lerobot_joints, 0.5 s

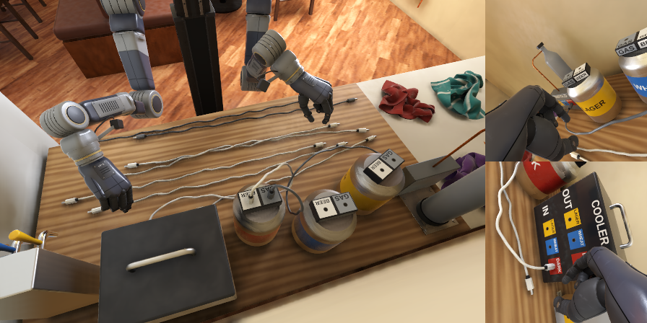R joints 11 42 16 84 17 -90 -71, 603 -331 143, 28 -27 -92, 74 68 3, 12, tips 15 28 125, 15 66 126, 7 43 74, -10 40 66, -22 39 60. L joints -23 30 10 110 -49 -92 29, 526 248 209, 26 27 -93, -69 -62 -37, 12, tips 15 -27 124, 15 -66 125, 6 -44 75, -10 -40 66, -21 -39 60. Torso joints 566. Base. Camera 911 -91 736, -50 15 -85, 28 96 0
{"right_j1.pos": 10.7, "right_j2.pos": 42.3, "right_j3.pos": 16.0, "right_j4.pos": 84.1, "right_j5.pos": 17.1, "right_j6.pos": -90.3, "right_j7.pos": -70.5, "right_grip.pos": 12, "right_thumb_x.pos": 15.0, "right_thumb_y.pos": 27.8, "right_thumb_z.pos": 124.6, "right_index_x.pos": 14.9, "right_index_y.pos": 65.8, "right_index_z.pos": 125.8, "right_middle_x.pos": 6.5, "right_middle_y.pos": 43.1, "right_middle_z.pos": 73.7, "right_ring_x.pos": -10.1, "right_ring_y.pos": 40.0, "right_ring_z.pos": 66.3, "right_little_x.pos": -21.6, "right_little_y.pos": 38.7, "right_little_z.pos": 59.9, "left_j1.pos": -22.6, "left_j2.pos": 30.3, "left_j3.pos": 10.3, "left_j4.pos": 110.2, "left_j5.pos": -49.5, "left_j6.pos": -92.3, "left_j7.pos": 28.6, "left_grip.pos": 13, "left_thumb_x.pos": 14.6, "left_thumb_y.pos": -27.5, "left_thumb_z.pos": 124.4, "left_index_x.pos": 15.0, "left_index_y.pos": -65.9, "left_index_z.pos": 125.3, "left_middle_x.pos": 6.4, "left_middle_y.pos": -43.7, "left_middle_z.pos": 74.5, "left_ring_x.pos": -9.7, "left_ring_y.pos": -40.3, "left_ring_z.pos": 65.7, "left_little_x.pos": -21.5, "left_little_y.pos": -38.9, "left_little_z.pos": 59.5, "t1.pos": 565.9, "forward.pos": 0.0, "left.pos": 0.0, "turn_left.pos": 0.0}

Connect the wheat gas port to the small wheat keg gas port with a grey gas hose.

{"right_j1.pos": 9.9, "right_j2.pos": 39.6, "right_j3.pos": 20.5, "right_j4.pos": 81.6, "right_j5.pos": 16.7, "right_j6.pos": -83.9, "right_j7.pos": -60.3, "right_grip.pos": 12, "right_thumb_x.pos": 15.2, "right_thumb_y.pos": 27.9, "right_thumb_z.pos": 124.6, "right_index_x.pos": 14.8, "right_index_y.pos": 65.5, "right_index_z.pos": 125.7, "right_middle_x.pos": 6.5, "right_middle_y.pos": 43.2, "right_middle_z.pos": 74.0, "right_ring_x.pos": -10.2, "right_ring_y.pos": 39.9, "right_ring_z.pos": 66.3, "right_little_x.pos": -21.3, "right_little_y.pos": 38.7, "right_little_z.pos": 59.9, "left_j1.pos": -7.4, "left_j2.pos": 24.0, "left_j3.pos": 15.4, "left_j4.pos": 108.2, "left_j5.pos": -36.2, "left_j6.pos": -78.4, "left_j7.pos": 4.2, "left_grip.pos": 13, "left_thumb_x.pos": 14.6, "left_thumb_y.pos": -27.6, "left_thumb_z.pos": 124.4, "left_index_x.pos": 14.8, "left_index_y.pos": -65.6, "left_index_z.pos": 125.2, "left_middle_x.pos": 6.2, "left_middle_y.pos": -44.1, "left_middle_z.pos": 74.1, "left_ring_x.pos": -9.8, "left_ring_y.pos": -40.3, "left_ring_z.pos": 65.3, "left_little_x.pos": -21.3, "left_little_y.pos": -38.9, "left_little_z.pos": 59.6, "t1.pos": 565.9, "forward.pos": 0.1, "left.pos": 0.0, "turn_left.pos": 0.0}
